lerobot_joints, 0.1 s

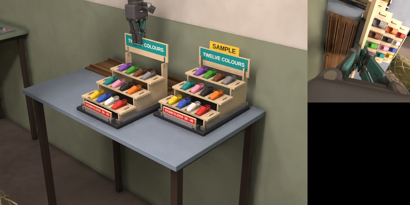R joints 144 -11 -11 93 14 -53 73, 801 -230 250, 1 -7 -100, -99 -11 0, 5. Torso joints 615. Base. Camera -283 -1617 793, 58 69 -43, 76 -65 -2
{"j1.pos": 143.9, "j2.pos": -11.4, "j3.pos": -11.0, "j4.pos": 92.9, "j5.pos": 14.4, "j6.pos": -52.9, "j7.pos": 72.9, "grip.pos": 5, "t1.pos": 615.2, "forward.pos": 0.0, "left.pos": 0.0, "turn_left.pos": 0.0}

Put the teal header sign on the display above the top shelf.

{"j1.pos": 143.7, "j2.pos": -11.4, "j3.pos": -11.0, "j4.pos": 92.9, "j5.pos": 14.4, "j6.pos": -52.6, "j7.pos": 72.8, "grip.pos": 0, "t1.pos": 615.2, "forward.pos": -0.1, "left.pos": 0.1, "turn_left.pos": 0.0}
